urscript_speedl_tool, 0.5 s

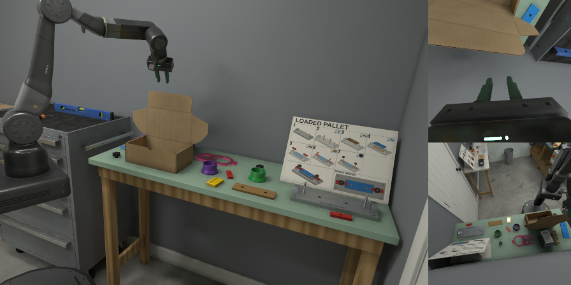R -236 145 1397, 3 80 60, -100 -3 9, 32. Base. Camera 1382, 2 30 95, 100 -7 0

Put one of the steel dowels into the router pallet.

speedl(in_tool([-0.045, -0.005, 0.231, 0.00, 0.57, -1.58]), a=5)
rq_move(181)
set_base([0.000, 0.000, 0.000])
